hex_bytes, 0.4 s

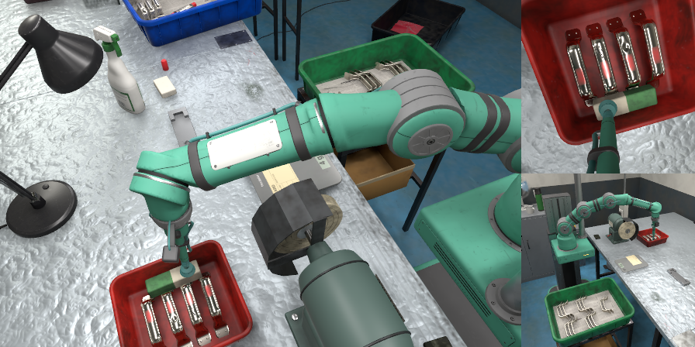R -191 773 369, -7 100 -2, -95 -7 -31, 40. Camera 1661, -4 77 63, 100 5 0

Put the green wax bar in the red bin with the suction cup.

7D77E95C67F27F783B000
